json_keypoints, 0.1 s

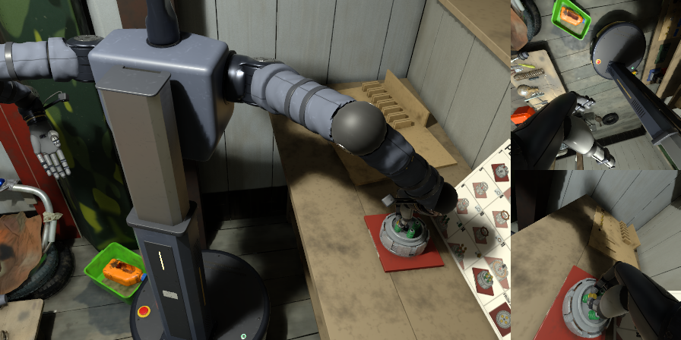R 31 -606 895, 0 1 -100, 96 27 0, 1, tips 15 34 124, 16 56 125, 6 45 62, -10 42 56, -22 42 51. L 11 377 912, -63 -77 -9, -1 -11 99, 96, tips 15 12 123, 21 -106 124, 4 -106 125, -13 -107 122, -28 -104 102. Base. Camera -803 -436 1798, 70 19 -69, 25 -97 -1
{"right": {"points": [31.3, -606.3, 1015.3, 20.9, -608.5, 895.3, 41.5, -602.7, 895.3], "thumb": [15.5, 34.4, 124.1], "index": [16.5, 56.4, 125.3], "middle": [6.4, 45.0, 62.4], "ring": [-10.3, 41.9, 56.1], "little": [-21.9, 41.7, 51.0]}, "left": {"points": [86.5, 469.9, 922.3, 10.7, 370.8, 969.2, 11.9, 383.1, 853.9], "thumb": [15.1, 12.0, 123.1], "index": [21.1, -105.7, 124.2], "middle": [4.0, -106.2, 125.3], "ring": [-12.5, -106.9, 121.5], "little": [-28.1, -104.4, 102.2]}, "base": [0.0, 0.0, 0.000]}

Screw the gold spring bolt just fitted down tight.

{"right": {"points": [31.4, -606.2, 1014.2, 21.4, -610.7, 894.3, 39.8, -602.9, 894.1], "thumb": [15.5, 34.8, 123.6], "index": [16.5, 55.4, 124.8], "middle": [6.3, 45.0, 62.4], "ring": [-10.5, 42.1, 55.9], "little": [-21.3, 41.3, 51.3]}, "left": {"points": [86.2, 469.4, 922.6, 10.5, 370.3, 969.5, 11.7, 382.7, 854.1]}}
